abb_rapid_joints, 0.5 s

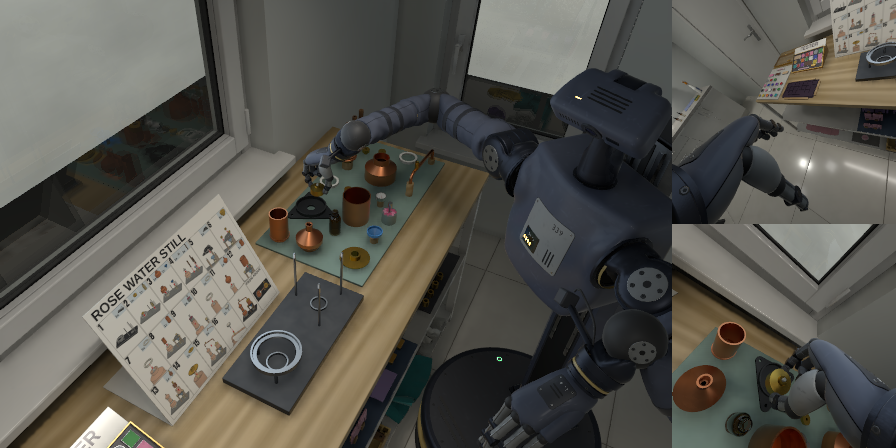R joints -1 81 4 118 47 -90 79, 445 -506 140, -1 -1 -100, 59 -81 0, 21, tips 15 22 124, 14 71 125, 6 45 63, -10 42 56, -22 42 51. L joints 50 78 -10 128 83 -99 40, 410 351 312, 0 0 -100, -100 0 0, 96, tips 15 12 123, 21 -106 124, 4 -106 125, -13 -107 122, -28 -104 102. Torso joints 590. Base. Camera 810 645 1077, -26 -70 -66, -94 33 2
T_ROB_R: MoveAbsJ [-0.9,81.2,3.9,117.9,46.8,-90.5,78.6], vmax, fine, tool0;
T_ROB_R: g_MoveTo 21.2;
T_ROB_R: Set_thumb [15.0,21.8,124.3];
T_ROB_R: Set_index [14.5,71.2,125.3];
T_ROB_R: Set_middle [6.3,44.7,62.5];
T_ROB_R: Set_ring [-10.4,42.1,56.1];
T_ROB_R: Set_little [-21.9,41.6,51.1];
T_ROB_L: MoveAbsJ [50.1,78.2,-10.4,128.1,82.8,-99.4,40.2], vmax, fine, tool0;
T_ROB_L: g_MoveTo 96.0;
T_ROB_L: Set_thumb [15.0,12.0,123.1];
T_ROB_L: Set_index [21.1,-105.7,124.2];
T_ROB_L: Set_middle [4.0,-106.2,125.3];
T_ROB_L: Set_ring [-12.5,-106.9,121.5];
T_ROB_L: Set_little [-28.1,-104.4,102.2];
Set_torso [590.1];
Set_base [0.0,0.0,0.0];

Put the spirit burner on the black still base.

T_ROB_R: MoveAbsJ [34.3,62.2,-22.5,109.8,36.4,-97.9,66.0], vmax, fine, tool0;
T_ROB_R: g_MoveTo 6.1;
T_ROB_R: Set_thumb [16.1,35.1,121.8];
T_ROB_R: Set_index [16.3,57.6,122.4];
T_ROB_R: Set_middle [6.3,44.7,62.4];
T_ROB_R: Set_ring [-10.6,42.3,55.8];
T_ROB_R: Set_little [-21.3,40.7,51.7];
T_ROB_L: MoveAbsJ [49.6,78.5,-10.1,128.2,82.9,-99.1,40.1], vmax, fine, tool0;
